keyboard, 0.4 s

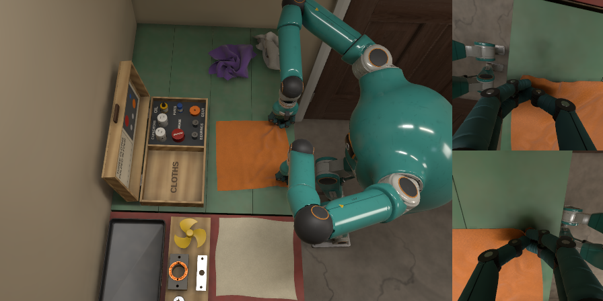R 254 1351 772, -1 100 0, 100 1 5, 0, tips 0 -4 143, 12 5 144, -12 4 144. L 268 1352 546, 0 100 0, -99 0 -10, 0, tips 0 1 141, 12 -3 143, -12 -2 144. Base. Camera 2126, 4 90 44, 100 -4 0

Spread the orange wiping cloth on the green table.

R> r2 thumb 0 1 -1 index 0 -1 -1 middle 0 -1 -1 L> thumb 0 -1 -1 index 0 1 -1 middle 0 1 -1
